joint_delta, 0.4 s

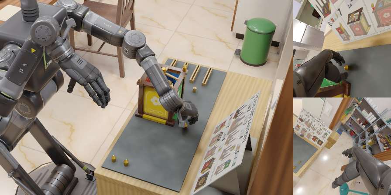R joints 107 60 -50 96 81 -113 30, 416 -361 1366, 0 0 -100, 100 0 0, 96, tips 15 -12 123, 21 106 124, 4 106 125, -13 107 122, -28 104 102. L joints 77 2 -104 42 52 -84 84, 609 139 888, -20 24 -95, -77 -63 0, 31, tips 15 -24 125, 24 -71 125, 6 -70 126, -10 -40 66, -21 -39 59. Torso joints 374. Base. Camera 867 -1164 2119, -25 73 -64, 94 35 3

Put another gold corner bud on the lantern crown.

R500500500500500500501500 L477480498457489522495490t500499500i500503500m500503500r501500500l500500501 B500500500
